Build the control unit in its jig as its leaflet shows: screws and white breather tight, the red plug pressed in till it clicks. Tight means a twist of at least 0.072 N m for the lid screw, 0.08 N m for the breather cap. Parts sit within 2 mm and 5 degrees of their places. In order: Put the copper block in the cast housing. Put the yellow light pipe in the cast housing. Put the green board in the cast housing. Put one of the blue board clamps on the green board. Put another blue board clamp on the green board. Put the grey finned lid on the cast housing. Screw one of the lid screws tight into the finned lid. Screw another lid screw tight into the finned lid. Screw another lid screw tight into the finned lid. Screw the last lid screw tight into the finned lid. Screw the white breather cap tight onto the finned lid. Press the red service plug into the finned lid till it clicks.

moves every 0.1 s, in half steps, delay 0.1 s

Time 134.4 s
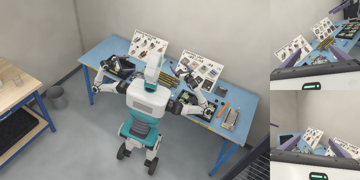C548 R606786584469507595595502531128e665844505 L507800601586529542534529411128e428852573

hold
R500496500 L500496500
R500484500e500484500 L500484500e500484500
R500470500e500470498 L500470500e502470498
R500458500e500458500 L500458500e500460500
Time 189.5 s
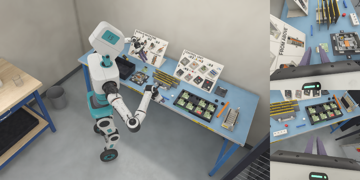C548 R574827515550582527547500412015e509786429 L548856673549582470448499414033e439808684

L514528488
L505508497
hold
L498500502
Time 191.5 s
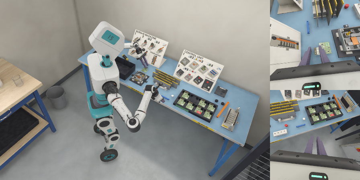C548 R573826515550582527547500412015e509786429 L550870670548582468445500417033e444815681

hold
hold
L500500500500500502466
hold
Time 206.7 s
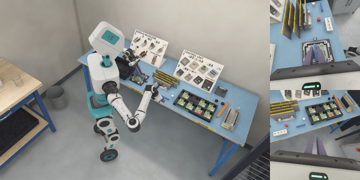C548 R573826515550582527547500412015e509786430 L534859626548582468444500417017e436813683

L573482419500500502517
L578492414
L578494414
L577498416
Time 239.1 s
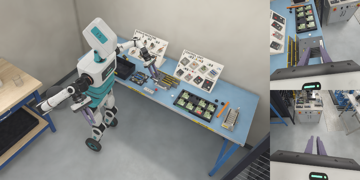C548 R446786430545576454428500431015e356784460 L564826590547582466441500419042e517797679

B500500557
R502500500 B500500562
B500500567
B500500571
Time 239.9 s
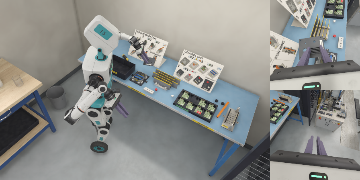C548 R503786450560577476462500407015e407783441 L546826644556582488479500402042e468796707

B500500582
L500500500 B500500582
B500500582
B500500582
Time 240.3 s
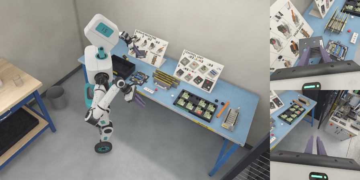C548 R532786473564577492487500401015e441783441 L525826672557582503505500400042e434796713

B500500581
B500500580
B500500578
B500500575
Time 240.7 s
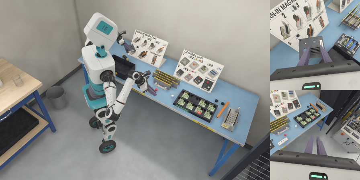C548 R554786503564577508512500401015e474783449 L497826694555582517529500404042e399796710

B500500571
B500500567
B500500564
B500500559
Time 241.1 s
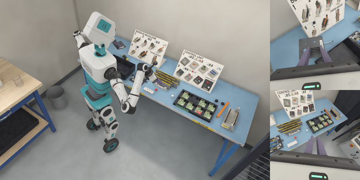C548 R566786532561577521533500406015e501783462 L470826706550582528549500413042e370796700

L502498500 B500500554
B500500549
B500500543
R498500498 B500500537
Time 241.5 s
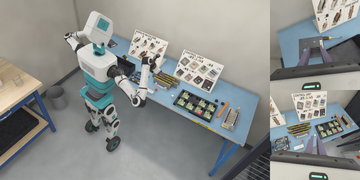C548 R571786555556577531548500412015e519783477 L448826711545582536563500422042e349796689

B500500530
B500500524
L502498498 B500500518
R500500498 L502498498500502500500 B500500511
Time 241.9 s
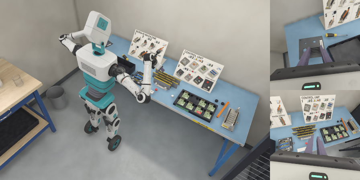C548 R572786567554576536555500417015e528784486 L436826713541582540569500428042e339796681

hold
L500500500
hold
hold
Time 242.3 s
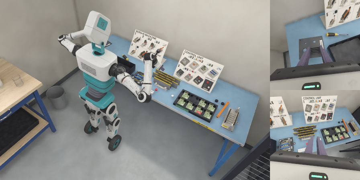C548 R572786569553576536556500417015e530784488 L435826713541582540570500428042e337797679

hold
L523504482
L549508462
L570512447
L582514437
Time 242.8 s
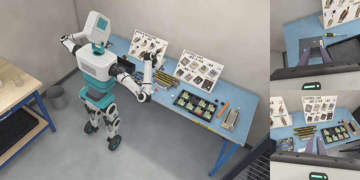C548 R572786569553576536556500417015e530784488 L440827709541582540570500428042e343801683

L587516434
L589516434
L587514434e612504523
L587514434498504498500e600476519
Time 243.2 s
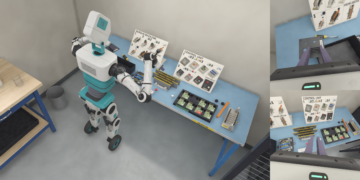C548 R572786569553576536556500417015e530784488 L459831695541582540570501428042e369811691

L587516432498516498500e588484509
L587516430500530498500e578500497
L590516428500544498500
L590516426498554500500
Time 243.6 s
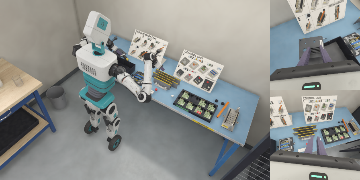C548 R572786569553576536556500417015e530784488 L478835680545582536561501421042e390809693

L590516426498558500500
L590514426500560498500
L588514424500560498500
L588514424498560498500
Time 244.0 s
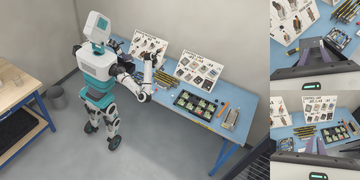C548 R572786569553576536556500417015e530784488 L498839663555582514523500403042e402811691

L586514426498560498500
L584516427501558496500
L581526429501558496500
L574534434498556498500
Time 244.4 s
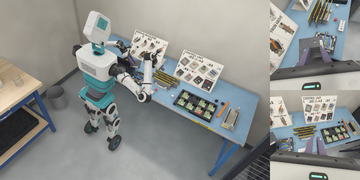C548 R572786569553576536556500417015e530784488 L517843646555582488479500402042e416811686

L553540452498546498500
L527542472499534496500
L510526490499520496500
L502508498
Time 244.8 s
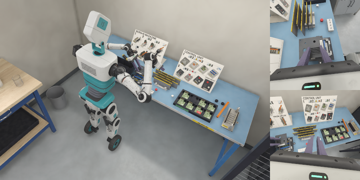C548 R573786569553576536556500417015e530784488 L529852635548582469446500416042e427812679

hold
hold
hold
L493504481
L488510461
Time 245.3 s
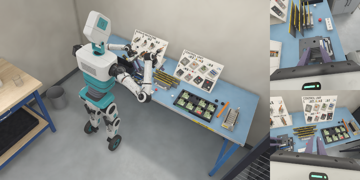C548 R572786569553576536556500417015e530784488 L529853635548582468443500418042e427813678

L489514459
L491514470
L493514481
L496512489
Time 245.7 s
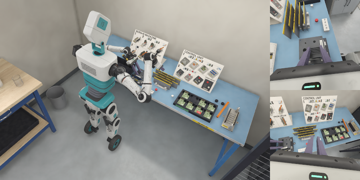C548 R572786569553576536556500417015e530784488 L527856627548582468444500417042e427815677

L499512494500500500500
L500512498
L500512500
L498512502
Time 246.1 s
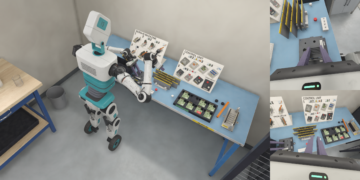C548 R572786569553576536556500417015e530784488 L527859626547582468444500417042e426817677

L498508502500498500500
hold
hold
L502500500
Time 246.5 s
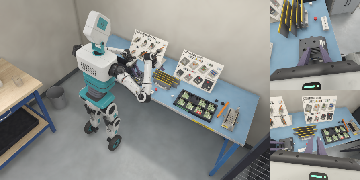C548 R572786569553576537556500417015e530784488 L526861626548582468444500417042e426818676

hold
L502500498
L502500498
L500500500
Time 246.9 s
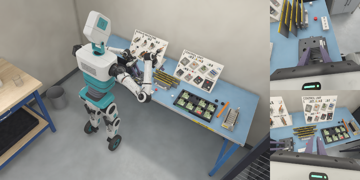C548 R572786569553576536556500417015e529784488 L527861626548582468444500417042e426817676

L498500502
L498500502
L498500502
L496500501
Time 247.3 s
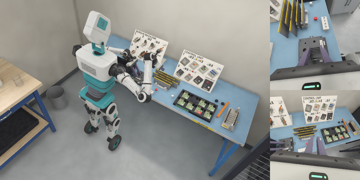C548 R572786569553576536556500417015e530784488 L526861626548582468444500417042e426818676

hold
hold
L501500496
hold
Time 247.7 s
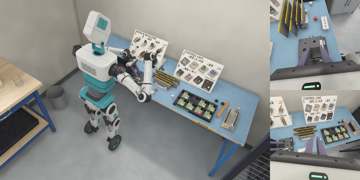C548 R572786569553576536556500417015e530784488 L526861626548582468444500417042e426818677

L501500496
L500500498
L502500500
L502500502
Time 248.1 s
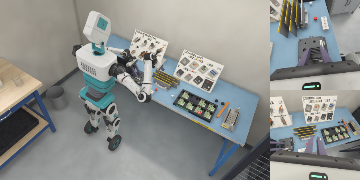C548 R572786569553576536556500417015e530784488 L526861625548582468444500417042e426818676

L503500505
L503500505
L501500504
L500500500
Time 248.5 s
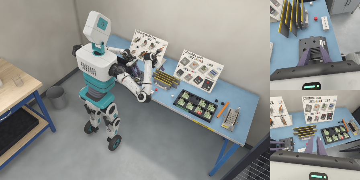C548 R572786569553576536556500417015e530784488 L527861626548582468444500417042e426817676

L498500498
hold
L498502498
hold
